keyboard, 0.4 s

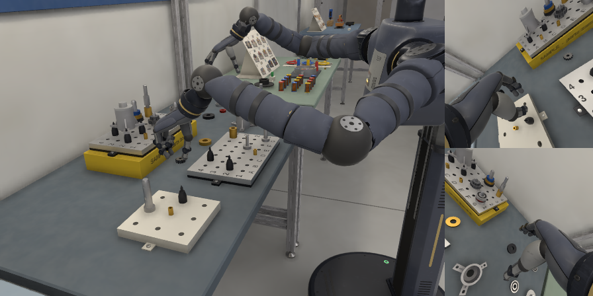R -10 283 1411, 0 100 0, -99 0 12, 96, tips 15 -12 123, 21 106 124, 4 106 125, -13 107 122, -28 104 102. L -133 369 824, -1 100 2, 92 2 -39, 29, tips 15 -25 125, 24 -69 125, 6 -69 125, -10 -41 66, -22 -39 60. Base. Camera 504, -2 40 92, 100 4 0

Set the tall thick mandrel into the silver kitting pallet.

L> a53 f3 s65 k1 q4 l1 x1
